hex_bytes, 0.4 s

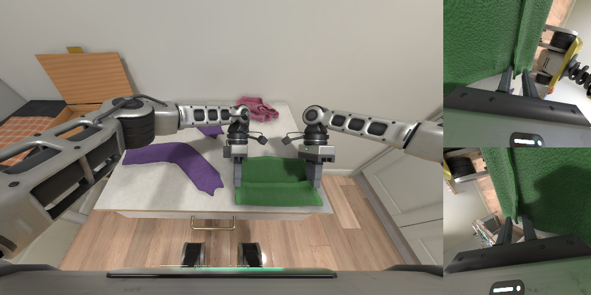R 290 438 202, -1 67 -75, 1 75 67, 21. L 49 438 205, -1 67 -75, -2 -75 -67, 22. Base. Head 0 52. Camera 572, 0 79 62, 100 0 0

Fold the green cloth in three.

7FC8325C24888057FCC357F17CF5C6B757FA7EEC0B800800800800800
